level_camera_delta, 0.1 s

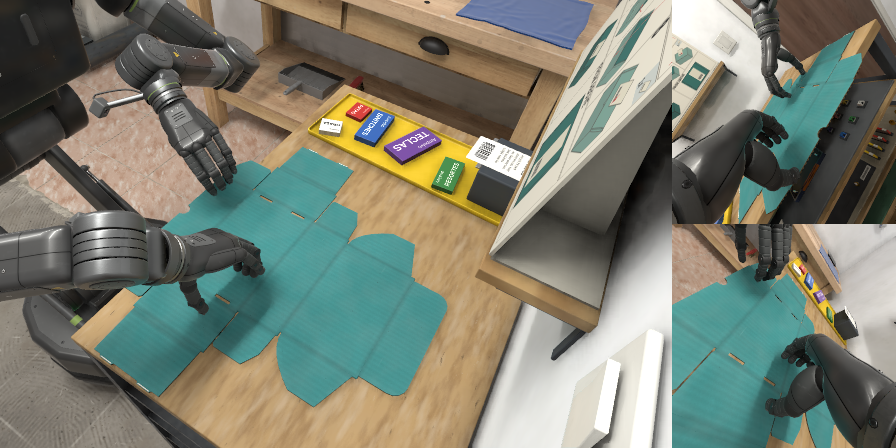R -132 577 346, 16 98 -9, 53 -1 85, 68, tips 15 5 124, 21 88 125, 4 88 125, -12 89 122, -27 91 109. L -189 575 561, 37 92 -16, -47 33 82, 48, tips 15 -15 124, 21 -78 125, 4 -78 125, -12 -79 122, -27 -81 109. Base. Camera 611, 5 77 63, 100 -7 0

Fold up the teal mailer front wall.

R498501501499498501501t500500500i500500500m500499500r500500500 L495501502501500500501t500500500i500500500r500500500l500500500 B500500500
